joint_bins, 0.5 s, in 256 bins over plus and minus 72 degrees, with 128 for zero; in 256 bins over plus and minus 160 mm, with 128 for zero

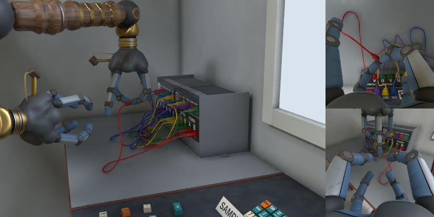R joints 62 82 -145 142 -63 -44 -111, 477 -17 983, 61 77 -16, 49 -53 -69, 55, tips 0 -37 179, 37 0 179, 0 37 178, -37 0 179. L joints -64 81 91 114 -81 -93 -84, 609 167 969, -1 0 -100, -83 55 1, 5, tips 0 12 162, 117 0 177, 0 -12 162, -116 0 177. Torso joints 337. Base. Camera 635 -922 1209, 7 97 -23, 100 -8 -3

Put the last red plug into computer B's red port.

122 127 129 128 132 129 124 72 128 128 128 128 128 128 128 128 128 128 128 128 129 128 128 126 129 128 129 0 128 128 128 128 128 128 128 128 128 128 128 128 128 128 128 128
